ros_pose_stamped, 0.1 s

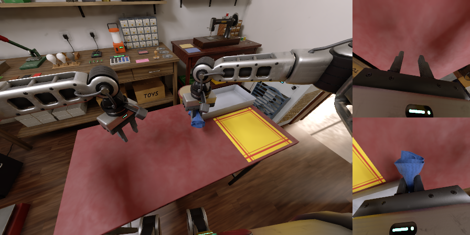R 445 -135 91, -1 0 -100, -11 99 0, 13. L 391 126 102, -1 0 -100, -75 66 0, 39. Base. Camera 119 -10 456, 68 -9 -73, -13 -99 0
right_pose: {position: {x: 0.4453, y: -0.1348, z: 0.0910}, orientation: {x: 0.055, y: -0.999, z: -0.002, w: 0.004}}
right_gripper: {position: 0.0132}
left_pose: {position: {x: 0.3911, y: 0.1259, z: 0.1022}, orientation: {x: 0.413, y: -0.911, z: 0.000, w: 0.004}}
left_gripper: {position: 0.0389}
base: {forward: 0.0000, left: 0.0000, turn_left: 0.000}

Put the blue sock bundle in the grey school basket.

right_pose: {position: {x: 0.4697, y: -0.1524, z: 0.0964}, orientation: {x: -0.092, y: -0.996, z: 0.002, w: 0.004}}
right_gripper: {position: 0.0067}
left_pose: {position: {x: 0.3912, y: 0.1258, z: 0.1021}, orientation: {x: 0.413, y: -0.911, z: 0.000, w: 0.004}}
base: {forward: 0.0000, left: 0.0001, turn_left: 0.000}
